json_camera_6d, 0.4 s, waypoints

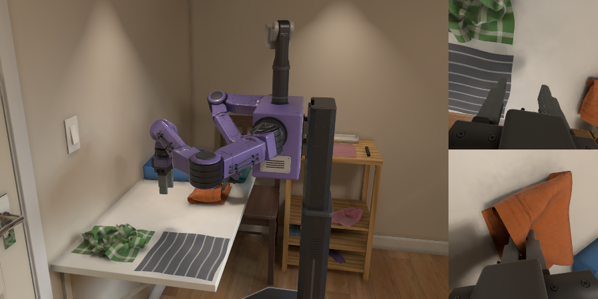R -26 174 1754, -46 81 37, -86 -51 3, 13. L -208 137 1477, 0 95 31, 21 -30 93, 51. Base. Camera 1526, 0 -95 -31
{"right": {"position": [-0.026, 0.174, 1.754], "rotation": [-0.212, 0.300, -0.930, -0.861, -0.507, 0.033], "gripper": 0.013}, "left": {"position": [-0.208, 0.137, 1.477], "rotation": [-0.978, -0.062, 0.197, 0.207, -0.300, 0.931], "gripper": 0.051}, "base": [0.000, 0.000, 0.000]}

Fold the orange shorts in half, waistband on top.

{"right": {"position": [-0.019, 0.175, 1.753], "rotation": [-0.210, 0.300, -0.930, -0.832, -0.554, 0.009], "gripper": 0.008}, "left": {"position": [-0.208, 0.137, 1.477], "rotation": [-0.978, -0.063, 0.197, 0.207, -0.300, 0.931], "gripper": 0.051}, "base": [0.000, 0.000, 0.000]}
